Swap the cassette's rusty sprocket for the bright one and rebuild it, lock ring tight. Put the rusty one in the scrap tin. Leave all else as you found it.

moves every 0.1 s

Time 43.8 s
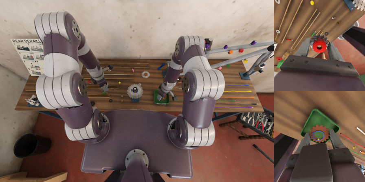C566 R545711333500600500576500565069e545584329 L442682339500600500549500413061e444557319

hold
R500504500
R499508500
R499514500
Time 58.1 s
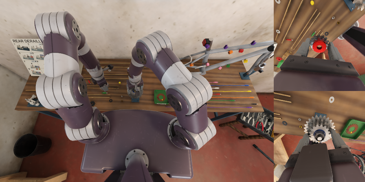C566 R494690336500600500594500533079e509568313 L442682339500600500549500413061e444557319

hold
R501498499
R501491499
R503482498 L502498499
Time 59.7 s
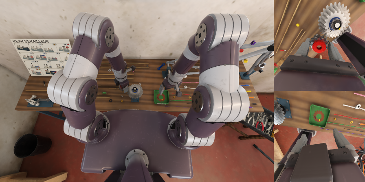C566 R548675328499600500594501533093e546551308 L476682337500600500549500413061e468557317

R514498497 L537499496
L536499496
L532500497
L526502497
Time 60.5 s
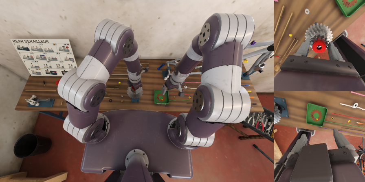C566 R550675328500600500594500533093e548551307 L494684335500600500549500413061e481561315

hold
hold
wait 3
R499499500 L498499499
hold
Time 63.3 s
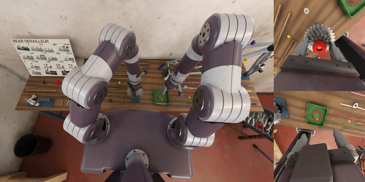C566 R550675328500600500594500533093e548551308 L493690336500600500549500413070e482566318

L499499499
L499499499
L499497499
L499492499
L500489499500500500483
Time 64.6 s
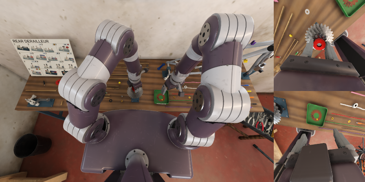C566 R550675328500600500594500533093e548551307 L494685336500600500547500412040e481561315

L499500499500545500500
L499501499500555500500
L499501500500557500500
L499500500500557500500
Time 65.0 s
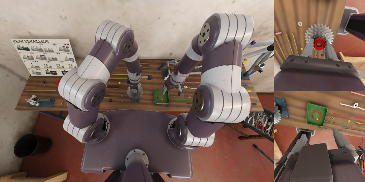C566 R550675328500600500594500533093e548551308 L494685336500600500475500403040e481562316

L499500500500557500500
L499500501500557500500
L499500501500557500500
L500500501500557500500
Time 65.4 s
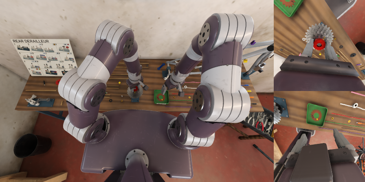C566 R550675328500600500594500533093e548551308 L493685336500600500417500445040e481562316

L500500501500557500500
L500500501501558500500
L500500502501558500500
L501500502500557500500
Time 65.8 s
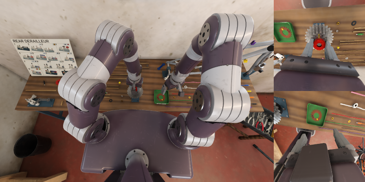C566 R550675328500600500594500533093e548551308 L493685336500600500407500536040e481562316

L501500501500557499500
L501500501501557499500
L502500501501557499500
L502500501500557499500
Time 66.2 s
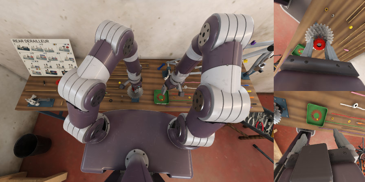C566 R550675328500600500594500533093e548551308 L493686336500600500464500593040e481562316

L502500501501557499500
L502500500501557499500
L502500500500558500500
L502500500500558500500
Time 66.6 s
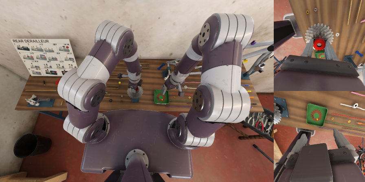C566 R550675328500600500594500533093e549551308 L493686336500600500546500589040e481562315

L502500499500557499500
L502500499500557499500
L502500499500557499500
L501500499500557499500
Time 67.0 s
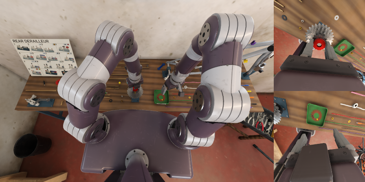C566 R550675328500600500594500533093e548551307 L493686336500600500597500525040e481562315

L501501499500553499500
L501500499500534499500
L501500499500513499500
hold
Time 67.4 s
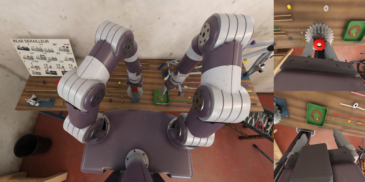C566 R550675328500600500594500533093e548551308 L493686336500600500597500475040e481562315

hold
L500500499500500499513
hold
hold
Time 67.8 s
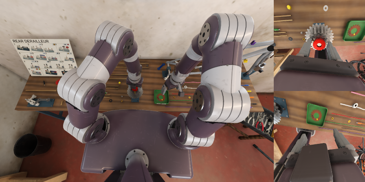C566 R550675328500600500594500533093e548551308 L493686336500600500597500474053e481562315

L500500499
L500499499500495500500
L500499499500475500500
L500499499500453500500
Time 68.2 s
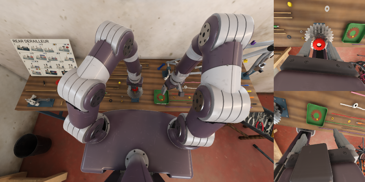C566 R550675328500600500594500533093e548551307 L494686336500600500599500489053e481562315

L499500499500441500500
L499499499500439500500
L499499499500439500500
L500499499500439500500
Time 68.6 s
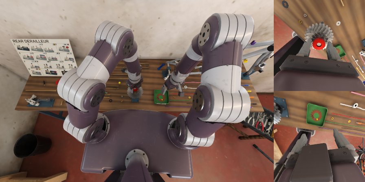C566 R550675328500600500594500533093e548551307 L494686336500600500572500569053e481562315

L500500499500439500500
L499500499500439500500
L499499499500439500500
L499499499499439500500
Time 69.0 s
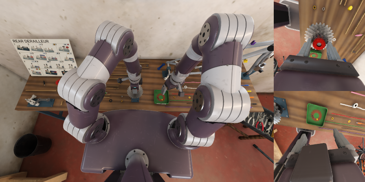C566 R550675328500600500594500533093e548551307 L493686336500600501490499600053e481562315

L500499499499439500500
L500499499500439500500
L500499499500439500500
L499500499500439500500
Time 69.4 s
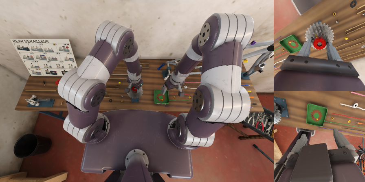C566 R550675328500600500594500533093e548551307 L494686336500600500416500554053e481562315

L499500499500439500500
L500499499500439500500
L500499499500439500500
L499499499500440500500
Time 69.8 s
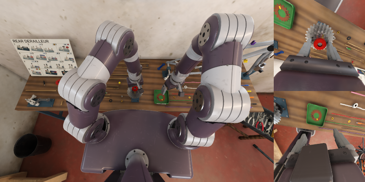C566 R550675328500600500594500533093e548551307 L494686336500600500405500468053e481562315

L499500499500439500500
L500499499500439499500
L500499499500439499500
L499499499500443500474
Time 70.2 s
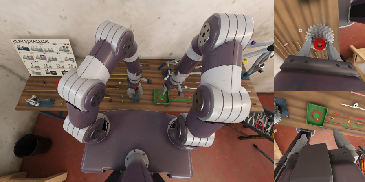C566 R550675328500600500594500533093e548551307 L494686336501600500466500406053e481562315

L499500499500464500500
L500500499500487500500
hold
L500499500501505500500
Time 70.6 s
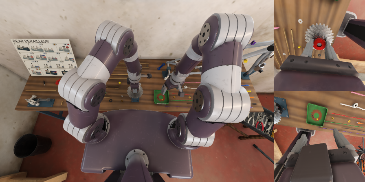C566 R550675328500600500594500533093e548551308 L494686336500600500498500400039e481562316

L500499500501526500500
L500499500501548500500
L500499500501559500500
L500499500501561500500
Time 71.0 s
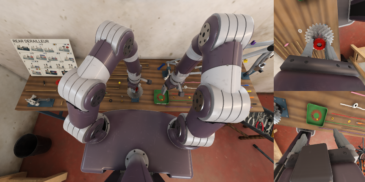C566 R550675328500600500594500533093e548551308 L493686336500600500453500412039e481562316

L500499500500561499500
L500499500500562499500
L500499500501562499500
L500499501501562500500
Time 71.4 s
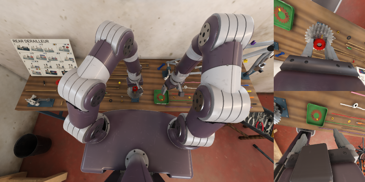C566 R550675328500600500594500533093e548551308 L493686336500600500400500493039e481562316

L501499501501561499500
L501499501501561499500
L501499501501561499500
L501499500500561499500
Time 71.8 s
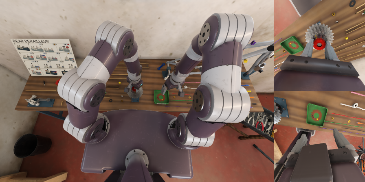C566 R550675328500600500594500533093e548551308 L493686336500600500433500574039e481562316

L501499500500561499500
L501499500500561499500
L501499500500561500500
L501499500500561500500
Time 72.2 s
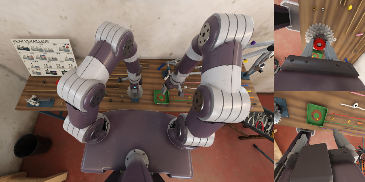C566 R550675328500600500594500533093e548551308 L493686336500600500516500599039e481562315

L501499500500561499500
Re500500499 L501499500500561499500e501498503
L501499500500561500500
L501499500501561500500
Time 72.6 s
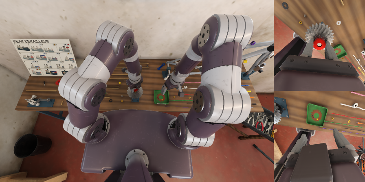C566 R550675328500600500594500533093e548552307 L493687336500600500587500549039e481563316

L501499500501561499500
L501498500500557499500
L501498500500536500500
hold
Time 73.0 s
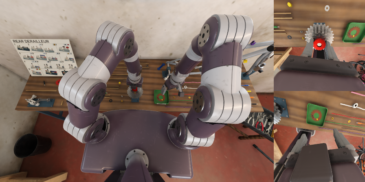C566 R550675328500600500594500533093e548551307 L493686336500600500597500476039e481563316

L501498500501502499500
hold
hold
L501498500500500500513
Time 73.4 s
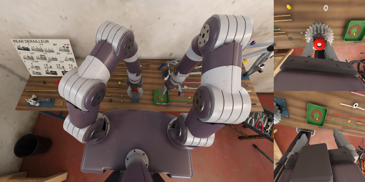C566 R550675328500600500594500533093e548551307 L493686336500600500597500474039e481563316

hold
L500499499
hold
L499500498500495499500
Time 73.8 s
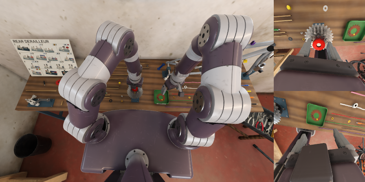C566 R550675328500600500594500533093e548551307 L494686336500600500597500474052e481562316

L499499498500475499500
L499499499500452500500
L499499499500441500500
L499500499500439500500
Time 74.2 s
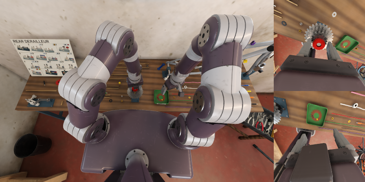C566 R550675328500600500594500533093e548551307 L494686336501600500595499531052e481562316

L499500499500439500500
L500499499500439500500
L500499499500439500500
L500499499499440500500
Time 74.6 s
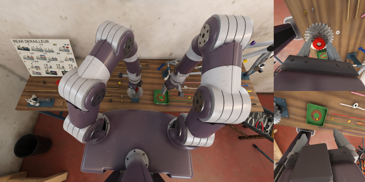C566 R550675328500600500594500533093e548551307 L494686336501600501535499594052e481562316

L499499499499439500500
L499499499500439500500
L499500499500439500500
L500499499500439500500
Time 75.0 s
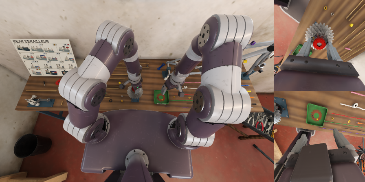C566 R550675328500600500594500533093e548551307 L493686336500600500448500586052e481562316

L500499500500439500500
L500499499500439500500
L500500499500439500500
L499499499500439500500
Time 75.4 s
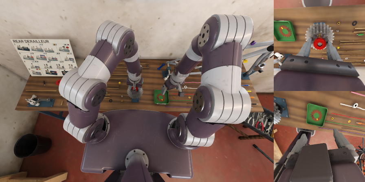C566 R550675328500600500594500533093e548551307 L494686336500600501401500513052e481562316

L499499499500439500500
L499499499500439499500
L500499499500439499500
L500499499500439500500
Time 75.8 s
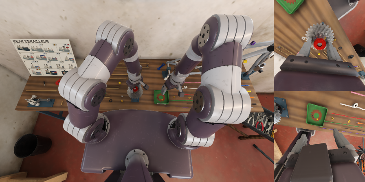C566 R550675328500600500594500533093e548551307 L494686336500600500428500430052e481562316

L500500499500440500500
L499500499500444500474
L499499499500464500500
L500499499500486500500
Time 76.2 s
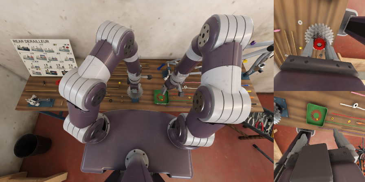C566 R550675328500600500594500533093e548551307 L493686336500600500495500400040e481562316

L500499500
L500499500501504500500
L500499500501525500500
L500499500500548499500
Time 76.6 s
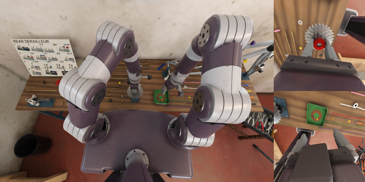C566 R550675328500600500594500533093e548551307 L493686336500600500491500400040e481562316

L500499500500560499500
L500499500501562500500
L500499500501562500500
L500499500500562500500
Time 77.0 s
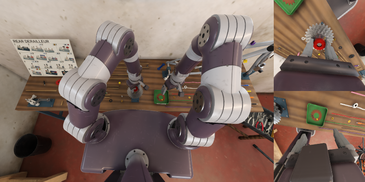C566 R550675328500600500594500533093e548551308 L493686336500600500413500450040e481563316

L500499501500562499500
L500499501500562499500
L501499501501562500500
L501499501501562499500
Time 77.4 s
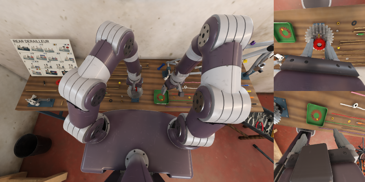C566 R550675328500600500594500533093e548551308 L493686336500600499407500537040e481563316

L501499501501562499500
L501499501501562499500
L501499500501562499500
L501499500501562499500
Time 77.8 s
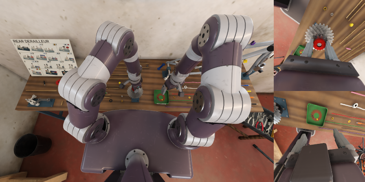C566 R550675328500600500594500533093e548551308 L493687336500600500471500596040e481563316

L501499500500562500500
L501499500500561500500
L501499500500562499500
L501499500500562499500
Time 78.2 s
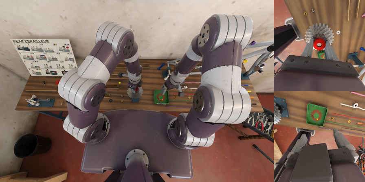C566 R550675328500600500594500533093e548551307 L493687336500600500557500582040e481563316

L501499500500562499500
L501499500501561500500
L501499500501561500500
L501499500500558499500
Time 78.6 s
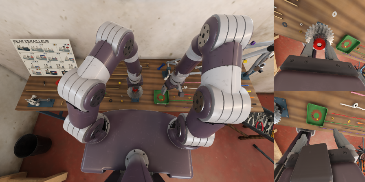C566 R550675328500600500594500533093e548551307 L493687336500600500600500507040e481563316

L501499500500537499500
hold
hold
hold
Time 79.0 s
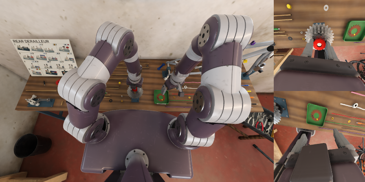C566 R550675328500600500594500533093e548551307 L493687336500600500597500475040e481563316

L501499500501501499513
hold
L500499499500500500500
hold
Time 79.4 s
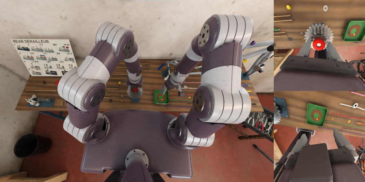C566 R550675328500600500594500533093e548551307 L494687336500600500597500474053e481563315

L499499499500487500500
L499499499500463499500
L499499499500446500500
L499499499500441500500
